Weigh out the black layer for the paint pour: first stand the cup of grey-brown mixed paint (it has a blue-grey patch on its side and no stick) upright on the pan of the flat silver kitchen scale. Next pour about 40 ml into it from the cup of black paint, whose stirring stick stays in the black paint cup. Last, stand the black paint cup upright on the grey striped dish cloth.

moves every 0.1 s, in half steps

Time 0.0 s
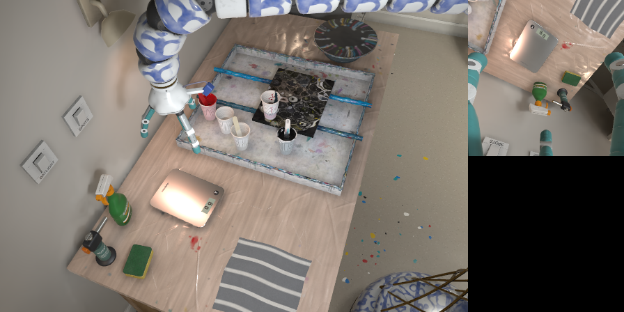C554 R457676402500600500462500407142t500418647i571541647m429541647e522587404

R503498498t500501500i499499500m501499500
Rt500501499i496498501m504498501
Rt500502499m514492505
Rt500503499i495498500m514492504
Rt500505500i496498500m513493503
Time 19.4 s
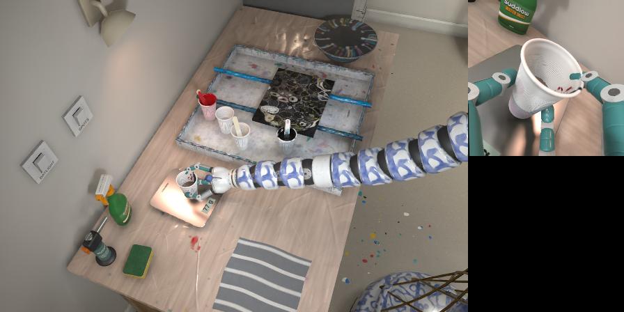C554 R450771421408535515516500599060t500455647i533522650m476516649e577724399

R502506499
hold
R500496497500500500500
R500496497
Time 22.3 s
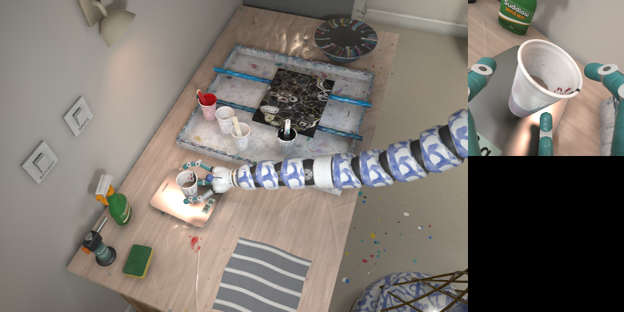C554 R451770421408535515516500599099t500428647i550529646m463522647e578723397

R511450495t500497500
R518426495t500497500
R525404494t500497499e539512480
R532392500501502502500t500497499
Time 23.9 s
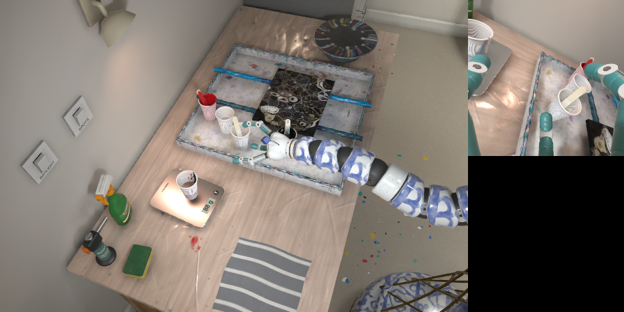C554 R501742440417533545548500588103t500422646i551529646m463522647e614724370

R626498551502534503500
R627500553504532502500e545484446
R627498553504532502500e547488455
R624500552503528500500e546490465
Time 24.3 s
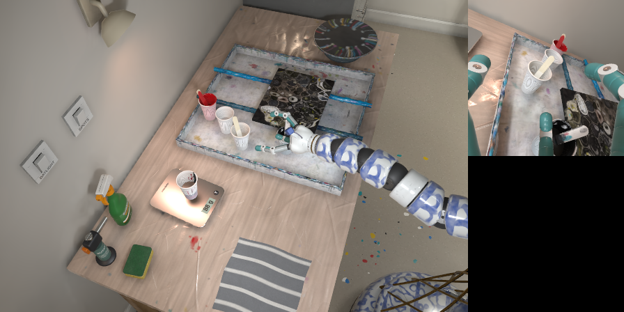C554 R522741450426532559562500578103t500422646i551529646m463522647e622722362

R618506547501524502500
R606502543501522502500
R584502536503516500500
R563502524503512500500
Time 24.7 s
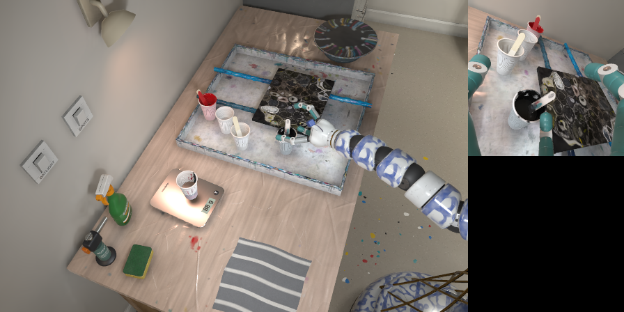C554 R539742458433531567571501571103t500422646i551529646m463522647e630722359

R536502514
R518500505
R506498501500502500500
hold
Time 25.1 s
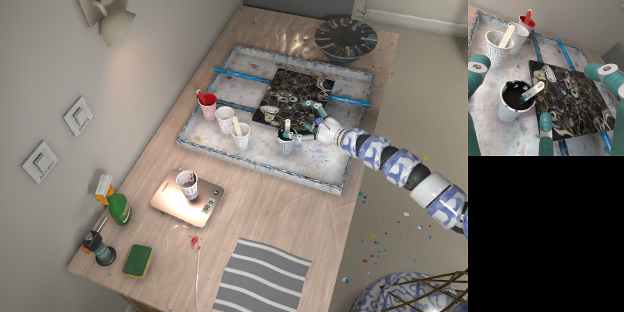C554 R544742460434530569573500569103t500422646i551529646m463522647e632723359

hold
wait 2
R499500498
hold
R497500500
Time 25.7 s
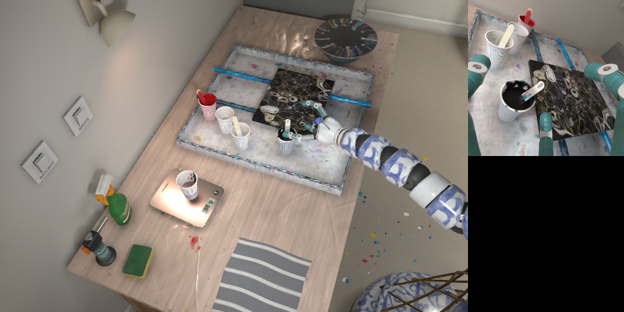C554 R544743460435531569573500569103t500422646i551529646m463522647e632722359

hold
R499498498
hold
hold
R497512500
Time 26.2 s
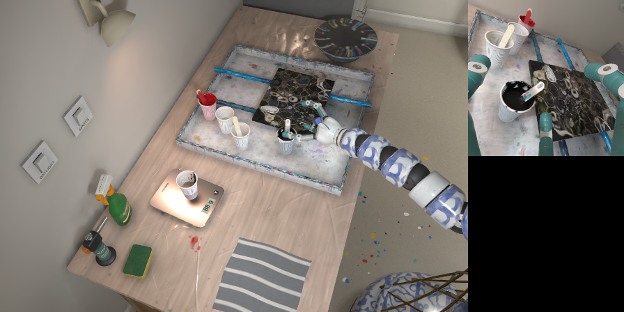C554 R544743460435531569573500569103t500422646i551529646m463522647e631722359

R496530501
R490556507
R487576509
R484590516
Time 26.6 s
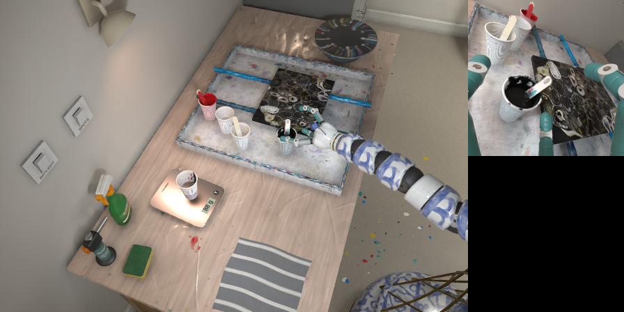C554 R542751461435530570573500568103t500422646i551529646m463522647e631726361

R484600516
R485598518
R486598515499500498500
R490580514
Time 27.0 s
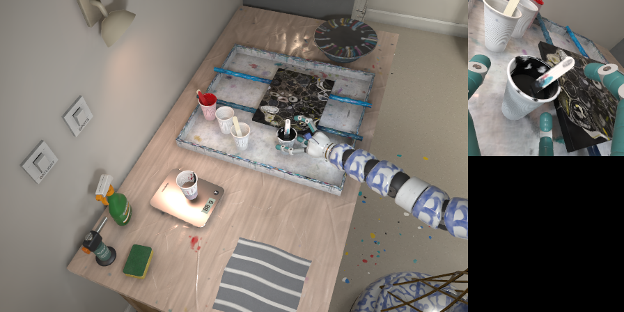C554 R539767464435530570573500568103t500422646i551529646m463522647e628732365

R491564509
R495534506
R496518501
hold
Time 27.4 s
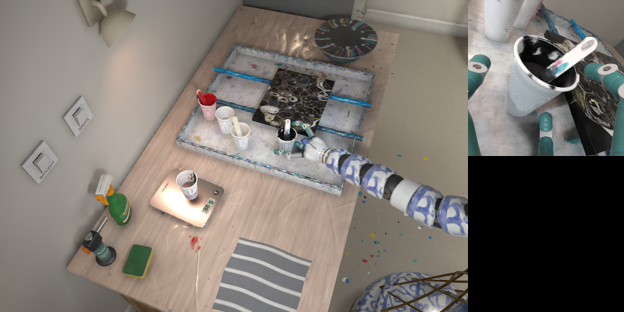C554 R538774465435531570573500568103t500422646i551529646m463522647e627735368

hold
R502498499
hold
Rt500510502i494497500m503498501
Ri497499501m502499501
Rt500509502i498499501m502499501
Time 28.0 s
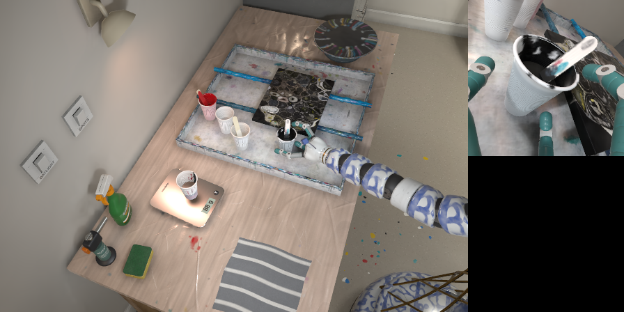C554 R538774465435531570573500568098t500427647i548528646m464521647e627735369

Rt500509502i498499502m502499501
Rt500509501m502499501
Rt500510501i497498501m502499501
Rt500508501i496497501m502499501
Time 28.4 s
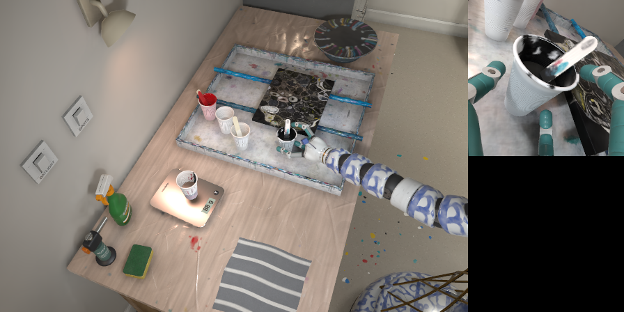C554 R538774465435531570573500568086t500440649i546527648m466520648e627735369

Rt500507500i495497501m503498501
Rt500505500
Ri495497500m504498500
Rt500503499i495497500m504498500
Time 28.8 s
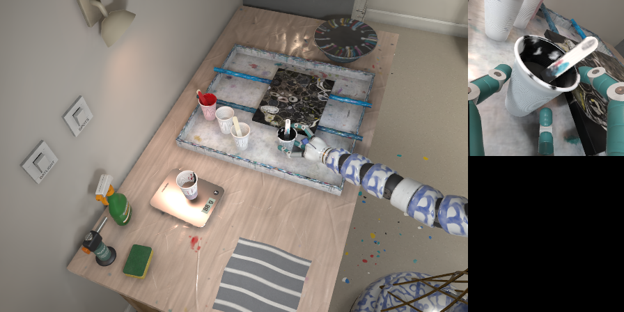C554 R538774465435531570573500568075t500446649i541524649m469518649e627735369

Rt500503499i495497500m504498500
Ri496498500m504498500
Rt500504499i496498500m504497500
Ri496498500m504497499
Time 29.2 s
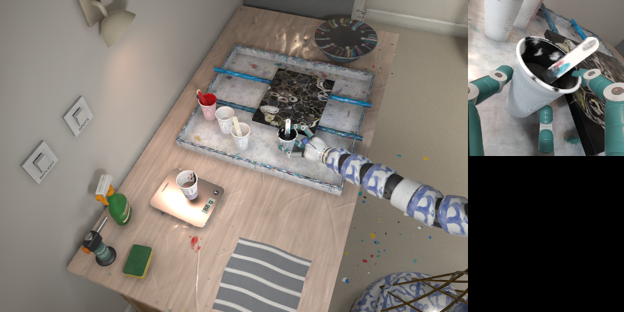C554 R538774465435531570573500568067t500449648i537522649m473516649e627735369

Rt500505498i496497500m504497499
Rt500506498m505497499
Rt500508498
Rt500511498
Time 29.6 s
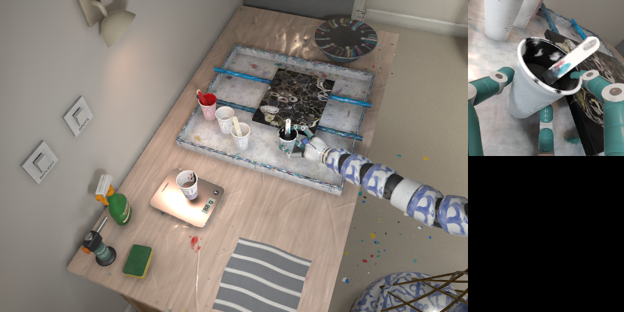C554 R538774465435531570573500568063t500451647i535521649m476515649e627735369

Rt500511498m503497499
R500482497t500510499i498497500m502497499
R500464497
R500434497
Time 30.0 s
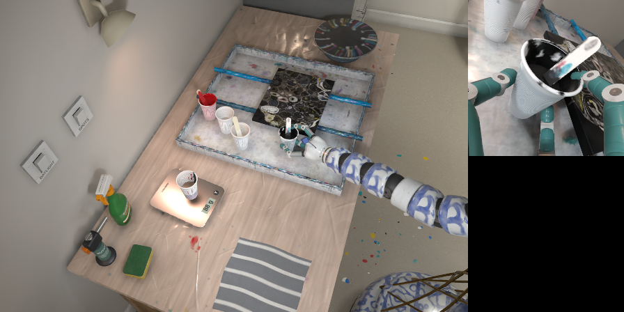C554 R538772465435531569573500568061t500454646i535522650m476516649e627734368

R498410497500498500500
R482396495503494500500e503474500
R461394490504488499500
R429406482506480498500
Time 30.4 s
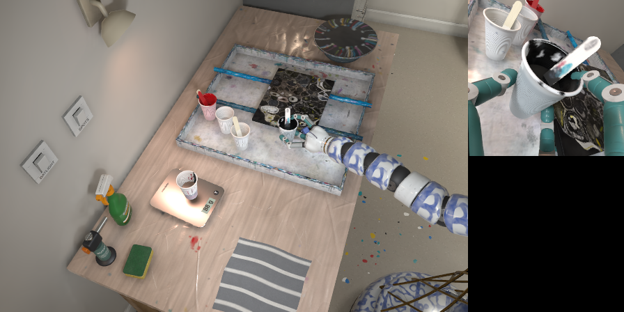C554 R536758465433531568571499571061t500455646i535522650m476516649e628730368

R402418476507472495500
R379438470508466494500
R368452465508464494500
R363464464508460494500
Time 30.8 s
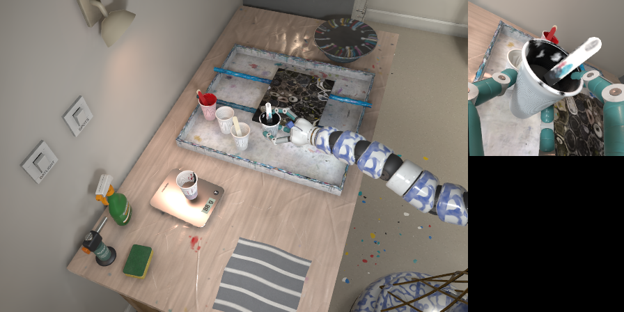C554 R519746461424530557559494581061t500455646i535522650m476516649e623730377

R360474464508458494500
R360484464510456493500
R358488465510456493500
R359494467509456491500
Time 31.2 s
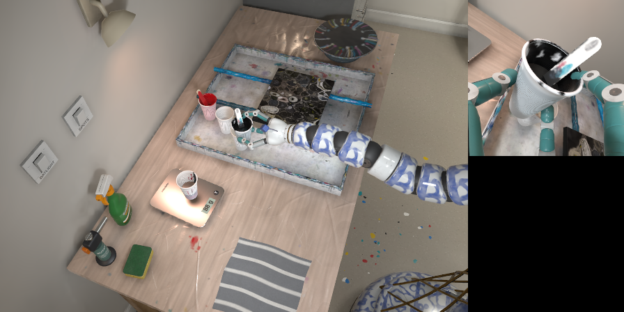C554 R495743454414530541539488591061t500455646i535522650m476516649e614730394

R359500467507458493500e423474634
R361506468507460493500
R362508470507462493500
R368512472505466494500
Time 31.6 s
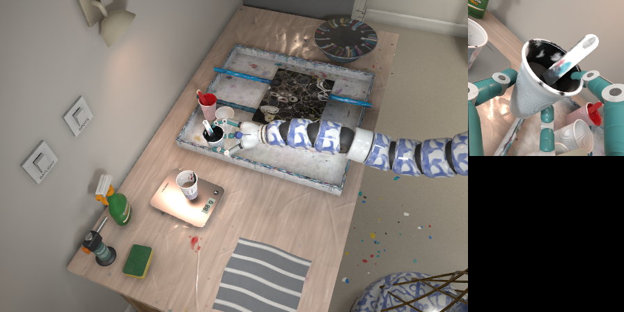C554 R472744448408532522517482597061t500455646i535522650m476516649e600726413

R382516478505472494500
R408520484504480495500
R436522489502488496500
R464514494
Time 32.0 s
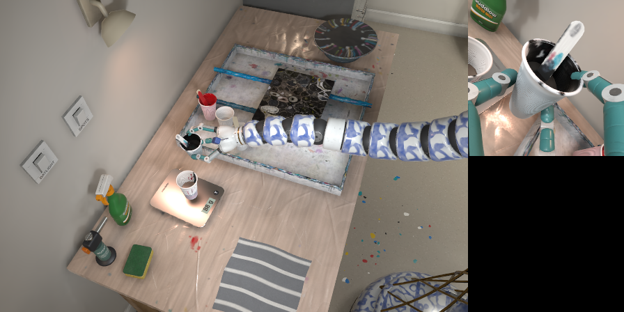C554 R455747444406534510503480598061t500455646i535522650m476516649e585718419

R486512498500498497500
R497504500
hold
hold
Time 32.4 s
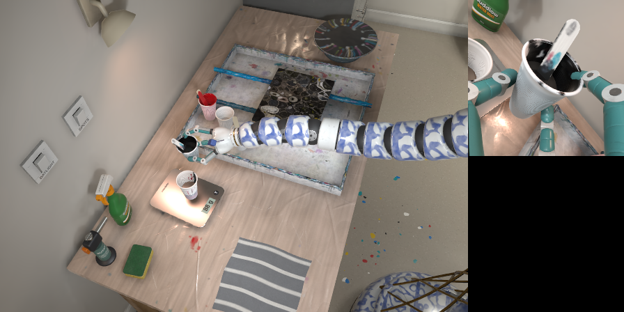C554 R453749443407535509502479598061t500455646i535522650m476516649e582717419

hold
R502498499
hold
R503498500
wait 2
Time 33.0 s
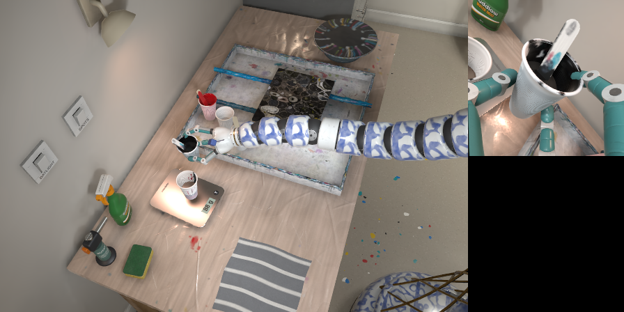C554 R453749444407535509502479598061t500455646i535522650m476516649e582717419

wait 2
R501498494507498500500
R500498490516498499500
R501498484525498497500
R501496480532500497500
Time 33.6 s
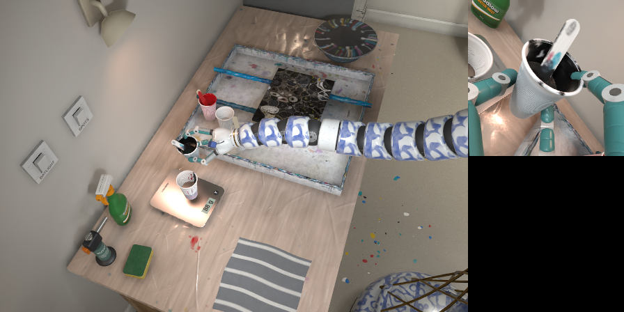C554 R453749443407535511501473596061t500455646i535522650m476516649e583717418

R500494476537500496500
R498494472537500496500
R498492472537500496500
R497492471537500496500
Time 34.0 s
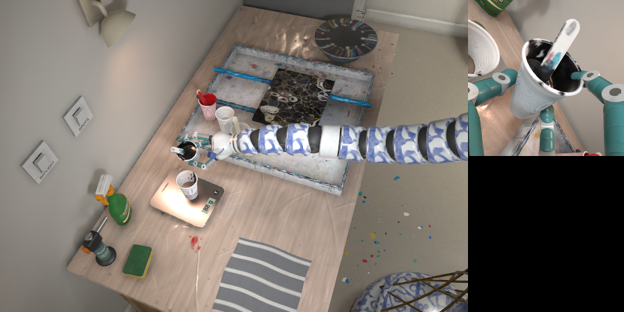C554 R453749440408534517500455589061t500455646i535522650m476516649e583718414

R498490472538500498500
R499490474538500498500
R498490477538500498500
R499490481537502496500
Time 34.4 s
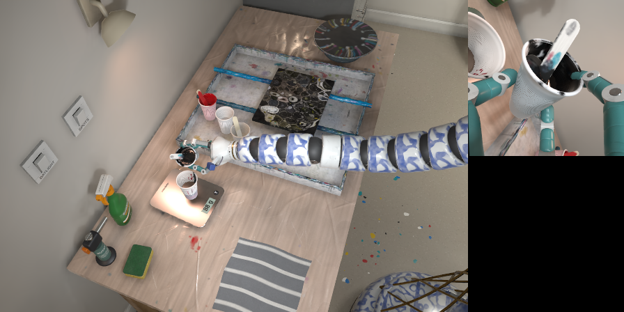C554 R452748436408531524499438578061t500455646i535522650m476516649e582720407

R499488488535502498500
R500488490532500497500
R501490494528500498500
R501490494525500497500
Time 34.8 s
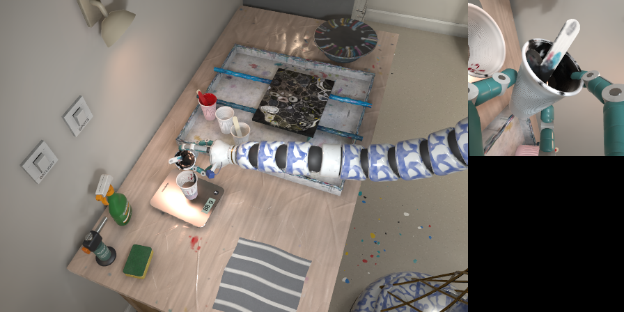C554 R452746434409528530498424565061t500455646i535522650m476516649e582722401

R502492496522500497500
R500492493520500498500
R502492496520500498500
R501492494519500499500
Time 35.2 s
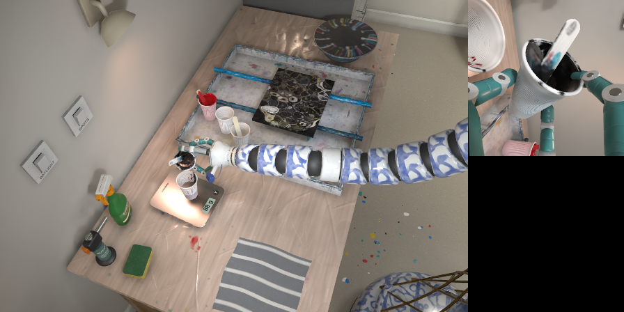C554 R452745434409525533497417556061t500455646i535522650m476516649e581722398

R501494494518500497500
R500494493516500499500
R501494494516500499500
R502494496513500498500
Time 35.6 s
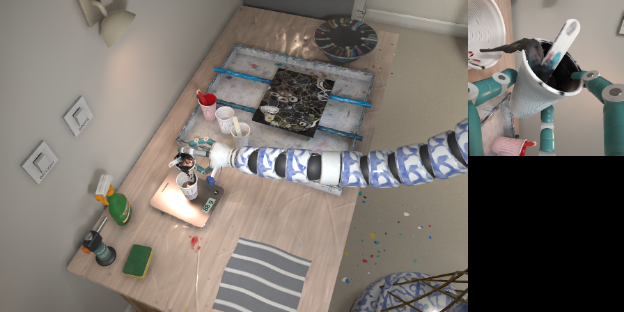C554 R452745434409523535497413549061t500455646i535522650m476516649e581723396

hold
R500494497504500499500
R500496497
hold
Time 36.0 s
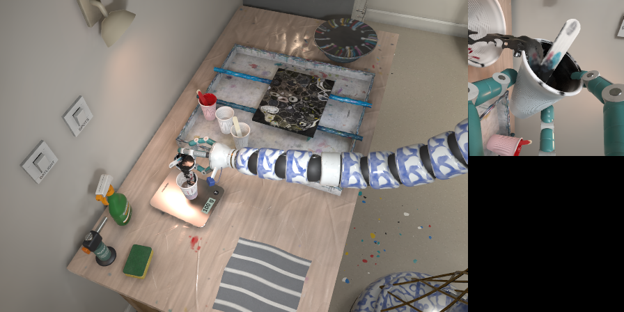C554 R452744434409522536496411545061t500455646i535522650m476516649e581723396

hold
hold
hold
R500496497504502499500
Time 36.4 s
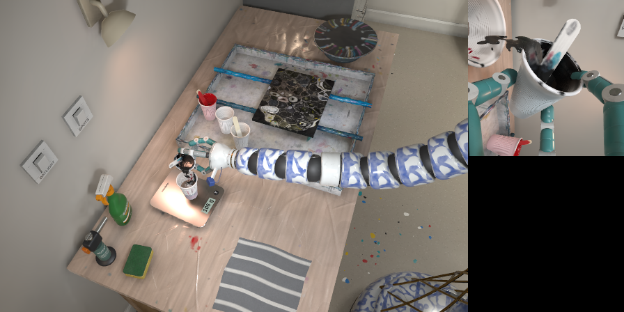C554 R452744434409522536496411545061t500455646i535522650m476516649e581723396

R500494497509502499500
hold
hold
hold
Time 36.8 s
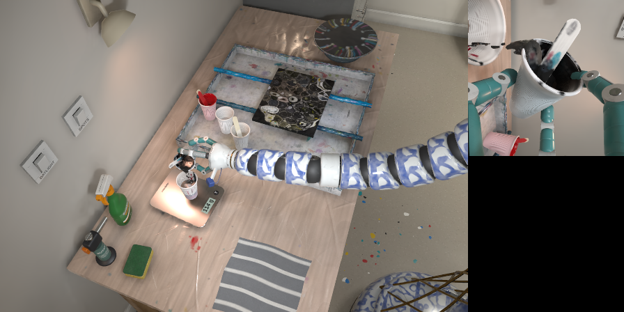C554 R452744434410521537496409541061t500455646i535522650m476516649e581723395

hold
hold
hold
hold
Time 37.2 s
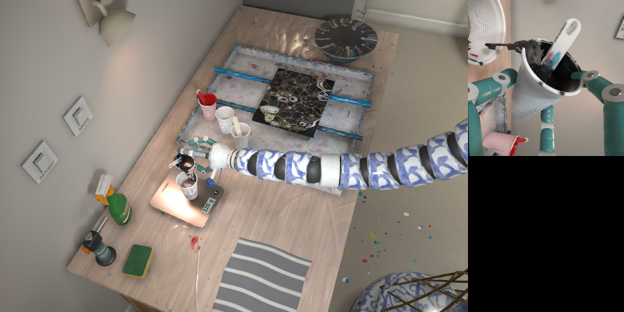C554 R452744434410521538496409541061t500455646i535522650m476516649e581723395

hold
hold
hold
hold
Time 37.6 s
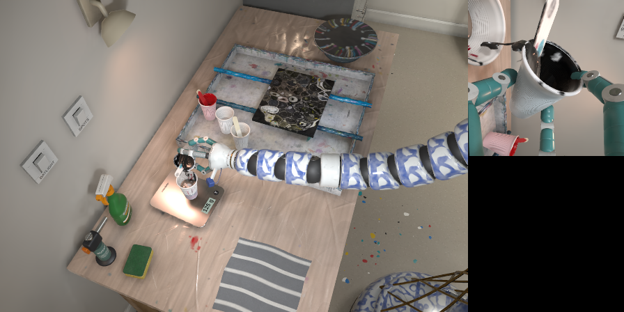C554 R452744434410521537496409541061t500455646i535522650m476516649e581723395

hold
R502500499493500500500
R503502500484500501500
R502504503475500503500
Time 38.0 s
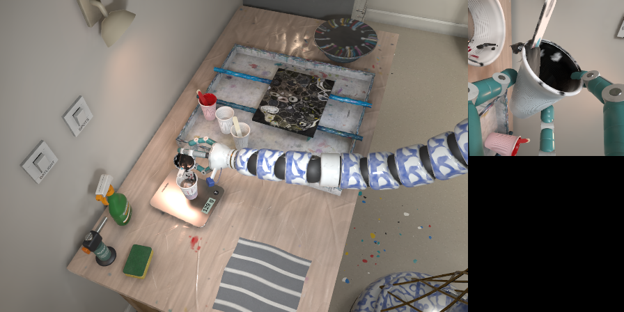C554 R452744434410522537496410544061t500455646i535522650m476516649e581723395

R503506505466500504500
R502508506462500505500
R502510503459500504500
R502510503457500505500e503494539
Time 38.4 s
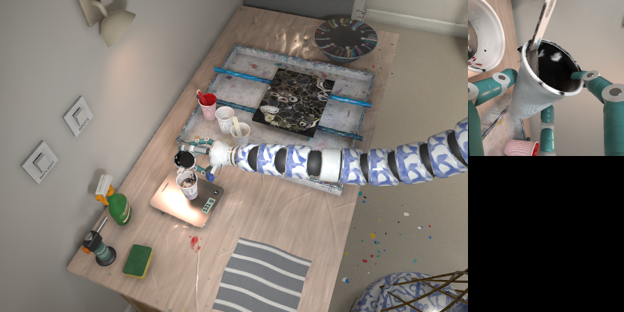C554 R452746435409527532498421561061t500455646i535522650m476516649e581722399

R502508506457500505500e505494543
R502508510457500505500e506492550
R504508517457500505500e507490556
R505510521457500505500e507486559
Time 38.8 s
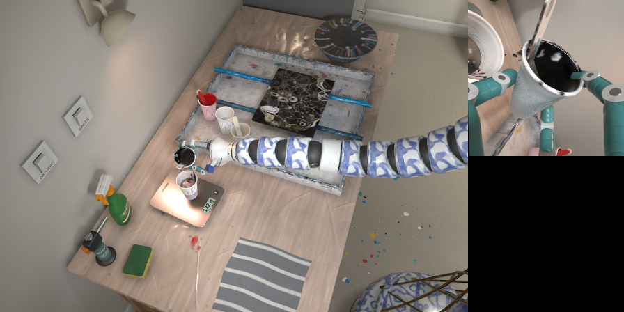C554 R452747436408531525500437578061t500455646i535522650m476516649e582721405

R506506523459500504500e506484557
R504502517471500503500
R503498508
hold
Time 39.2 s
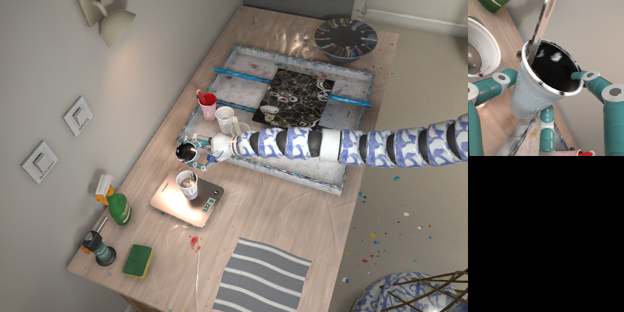C554 R452749439408534519501453588061t500455646i535522650m476516649e582719412

hold
hold
hold
hold
